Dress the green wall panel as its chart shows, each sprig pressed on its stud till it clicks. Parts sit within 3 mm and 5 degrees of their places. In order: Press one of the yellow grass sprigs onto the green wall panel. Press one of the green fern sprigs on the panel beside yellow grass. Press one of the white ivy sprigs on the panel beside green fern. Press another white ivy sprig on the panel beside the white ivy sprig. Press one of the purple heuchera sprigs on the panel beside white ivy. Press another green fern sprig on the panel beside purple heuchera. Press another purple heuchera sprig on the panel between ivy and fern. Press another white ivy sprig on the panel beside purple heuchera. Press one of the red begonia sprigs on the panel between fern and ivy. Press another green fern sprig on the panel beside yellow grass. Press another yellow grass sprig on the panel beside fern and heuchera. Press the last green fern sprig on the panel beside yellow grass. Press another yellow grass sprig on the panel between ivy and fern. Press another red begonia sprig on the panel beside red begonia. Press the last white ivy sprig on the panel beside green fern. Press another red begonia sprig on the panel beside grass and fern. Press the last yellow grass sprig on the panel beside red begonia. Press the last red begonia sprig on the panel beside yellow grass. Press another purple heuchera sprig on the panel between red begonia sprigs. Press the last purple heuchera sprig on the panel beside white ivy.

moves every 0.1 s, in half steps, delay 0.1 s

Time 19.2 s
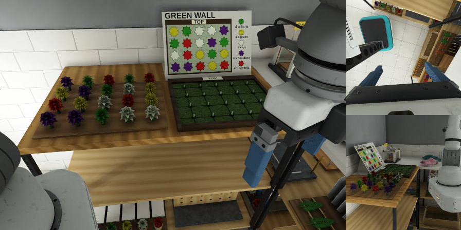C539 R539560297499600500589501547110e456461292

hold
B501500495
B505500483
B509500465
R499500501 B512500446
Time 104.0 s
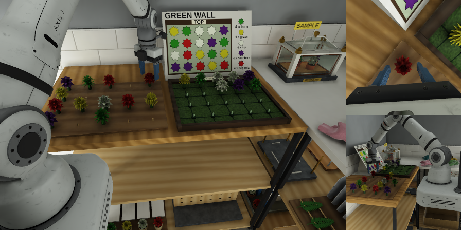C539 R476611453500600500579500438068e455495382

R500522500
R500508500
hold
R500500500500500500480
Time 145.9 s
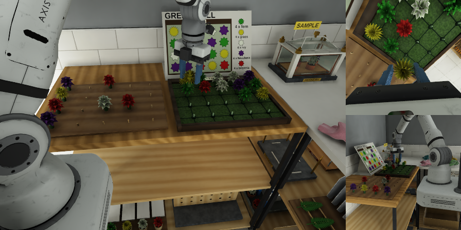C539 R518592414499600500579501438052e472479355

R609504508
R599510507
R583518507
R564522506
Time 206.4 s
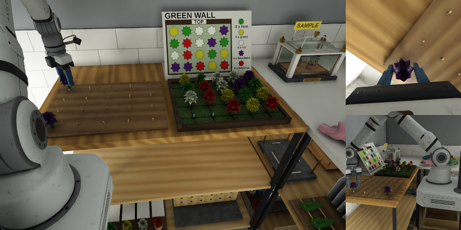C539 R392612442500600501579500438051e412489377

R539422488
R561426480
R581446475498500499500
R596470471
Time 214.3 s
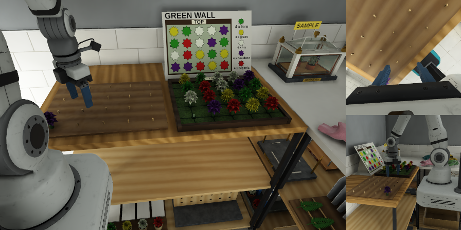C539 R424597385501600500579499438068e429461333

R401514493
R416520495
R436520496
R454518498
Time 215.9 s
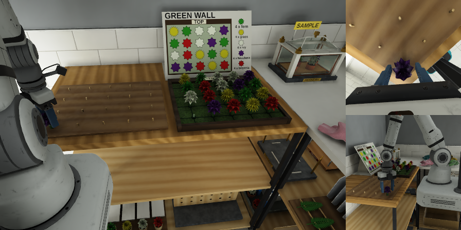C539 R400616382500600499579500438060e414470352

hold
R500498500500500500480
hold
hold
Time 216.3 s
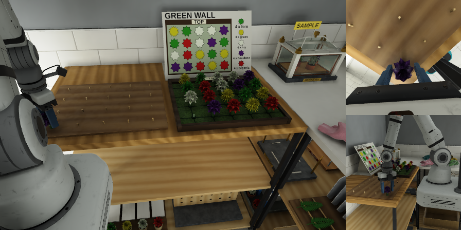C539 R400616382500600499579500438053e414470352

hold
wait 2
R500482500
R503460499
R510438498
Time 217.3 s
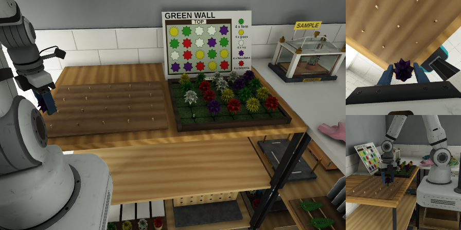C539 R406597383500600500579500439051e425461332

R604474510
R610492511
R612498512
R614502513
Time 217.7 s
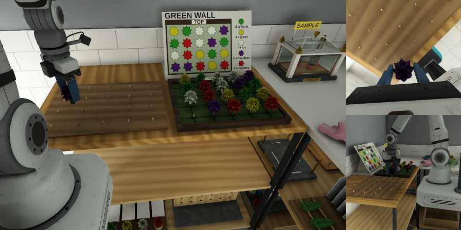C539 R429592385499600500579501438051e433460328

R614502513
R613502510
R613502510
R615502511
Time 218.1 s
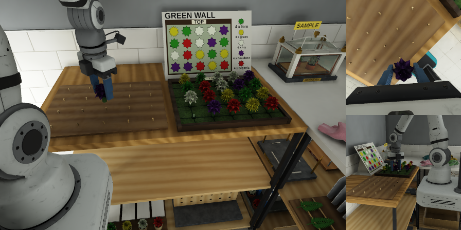C539 R450592388499600500579501438051e438461330

R614502513
R614502513
R614502513
R614502513499500497500
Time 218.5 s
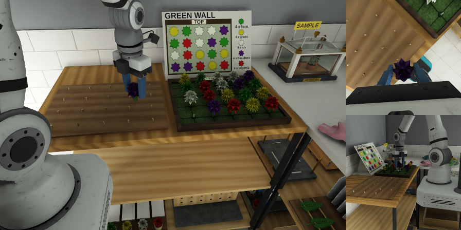C539 R477592391499600500579501438051e450464337

R613502510
R612502512
R610504511
R599514510
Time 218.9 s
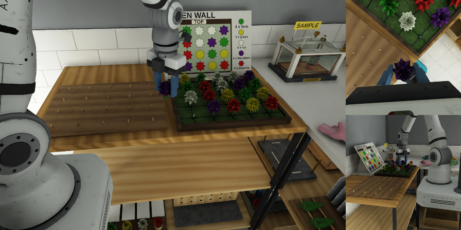C539 R498591393499600500579501438051e459467341

R584522509
R565524507
R545522504
R523514502
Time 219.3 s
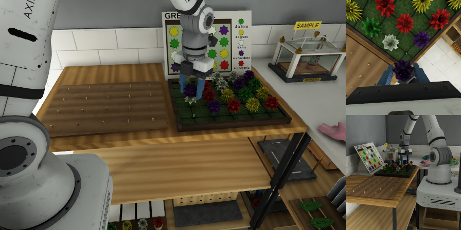C539 R516595395499600500579500438051e470473346

hold
hold
hold
R500526500
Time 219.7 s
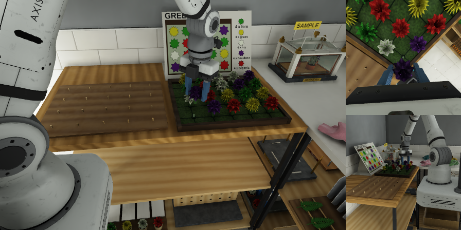C539 R519597396500600500579500438051e472475347

R500550500
R501554503
R500544500
R498532499
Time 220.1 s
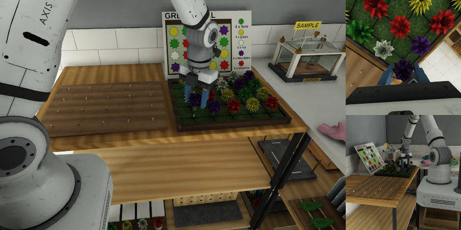C539 R519606396500600500579500438051e477479351

R500524500
R500530500
R500536500
R500524500
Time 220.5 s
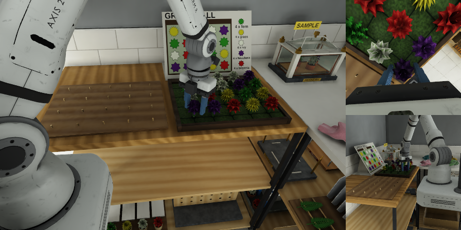C539 R519612396500600500579500438051e479482354

hold
R500508500
R500496500
R500494500
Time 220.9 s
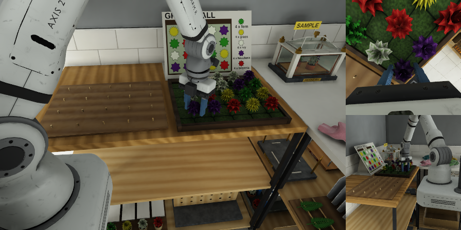C539 R519612396501600500579499438051e479481353

hold
hold
R500494500502500501517
hold
hold
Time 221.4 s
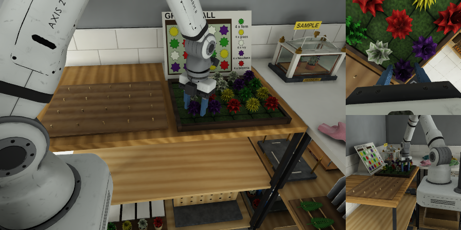C539 R519611396501600500579500438063e478481353

R500500500499500502500
hold
hold
hold
R498478499
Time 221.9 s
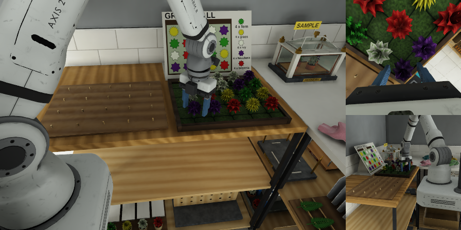C539 R520611396500600500579500438068e478481353

R498454499
R498432499
R500422500500500500540
R501410498500500500540
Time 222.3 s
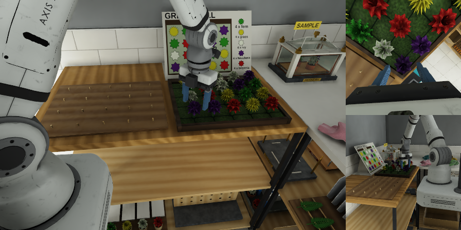C539 R519603396500600500579500438068e475477349

R501402494500500500540
R503408490500500500534
R502424486
R502444481
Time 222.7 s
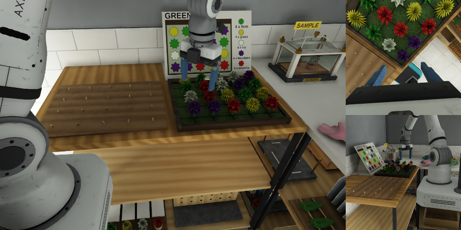C539 R520580394500600501579500439098e465468339

R503462479
R502482487
R500496496
hold
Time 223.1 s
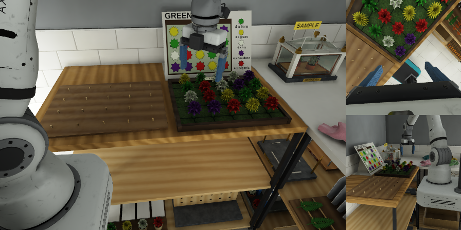C539 R520574391500600501579500438110e463466335

hold
hold
hold
hold
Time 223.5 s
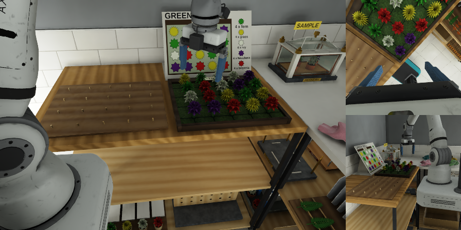C539 R520574391500600500579500438110e463466335

hold
hold
hold
hold
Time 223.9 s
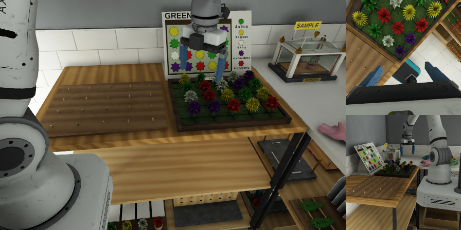C539 R520574391500600500579500438110e463467336

done
